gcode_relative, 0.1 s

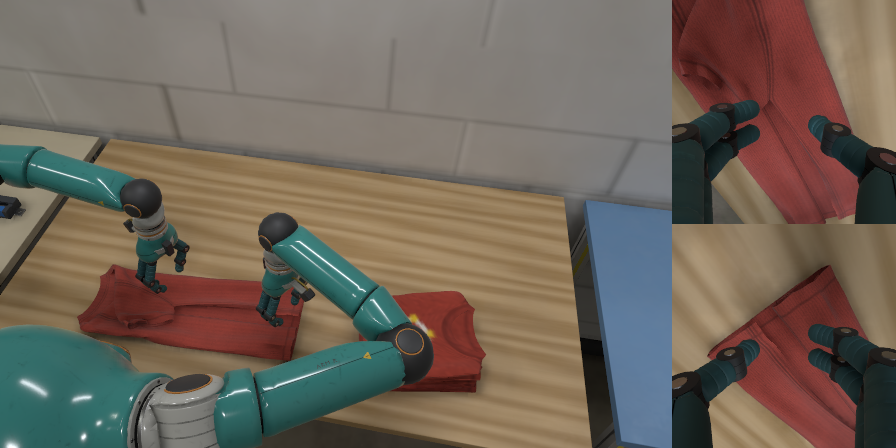R 403 -244 83, -4 2 -100, -89 44 5, 40, tips 0 -29 145, 12 28 146, -12 28 147. L 409 18 100, -2 2 -100, 93 -36 -3, 40, tips 0 29 146, 12 -28 147, -12 -28 147. Base. Camera -154 -503 1049, 63 17 -76, 25 -97 -1

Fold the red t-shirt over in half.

T1 G91 G1 X-3.6 Y-0.3 Z1.3 A-0.2 B-0.2 C-3.8 S40.4
T2 G91 G1 X6.4 Y-10.0 Z1.1 A0.0 B-0.4 C-3.0 S39.6
